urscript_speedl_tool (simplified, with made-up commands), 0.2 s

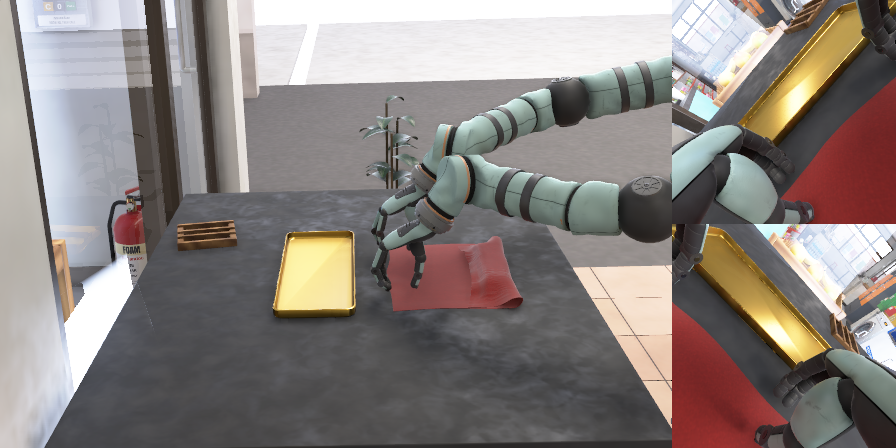R 95 582 1486, 0 100 0, -100 0 5, 30, tips 13 18 105, 18 61 106, 3 61 106. L 89 583 1324, 0 100 0, 100 0 -5, 31, tips 13 -18 105, 18 -61 106, 3 -60 105. Base. Camera 606, -1 34 94, 100 3 0

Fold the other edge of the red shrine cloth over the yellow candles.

right: speedl(in_tool([0.003, 0.000, 0.054, 0.00, 0.00, 0.00]), a=5)
right: rq_move(160)
right: set_thumb([0.000, 0.000, 0.000])
right: set_index([0.000, 0.000, 0.000])
right: set_middle([0.000, 0.000, 0.000])
left: speedl(in_tool([0.004, -0.005, 0.056, 0.00, 0.00, 0.00]), a=5)
left: rq_move(159)
left: set_thumb([0.000, 0.000, 0.000])
left: set_index([0.000, 0.000, 0.000])
left: set_middle([0.000, 0.000, 0.000])
set_base([0.000, 0.000, 0.00])
